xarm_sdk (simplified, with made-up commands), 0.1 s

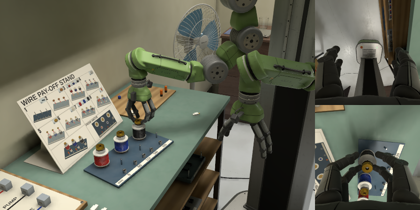R 382 -431 93, 0 0 -100, -23 97 0, 36, tips 18 -26 146, 18 26 146, -18 18 145, -18 -20 146. L 388 35 171, 0 0 -100, 0 -100 0, 126, tips 18 74 147, 18 -74 147, -18 -74 147, -18 74 147. Base. Camera 1205 430 748, -65 -61 -45, -67 74 -3
right.set_servo_cartesian([381.8, -431.3, 93.0, -180.0, 0.0, -166.7])
right.set_gripper_position(241)
right.move_thumb(18.5, -25.9, 146.3)
right.move_index(18.4, 25.9, 146.4)
right.move_middle(-18.4, 18.4, 145.0)
right.move_ring(-18.4, -20.4, 146.1)
left.set_servo_cartesian([387.6, 34.6, 171.0, -179.9, 0.1, 0.0])
left.set_gripper_position(850)
left.move_thumb(18.4, 74.0, 146.6)
left.move_index(18.4, -74.1, 146.5)
left.move_middle(-18.4, -74.1, 146.5)
left.move_ring(-18.4, 74.1, 146.5)
base.move(0.0, 0.0, 0.0)

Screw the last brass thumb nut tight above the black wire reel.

right.set_servo_cartesian([381.3, -425.7, 94.0, -180.0, -0.1, -185.2])
right.move_index(18.4, 25.8, 146.5)
right.move_middle(-18.4, 2.5, 138.3)
right.move_ring(-18.4, -2.7, 139.4)
left.set_servo_cartesian([387.8, 34.6, 170.9, -179.9, 0.1, 0.0])
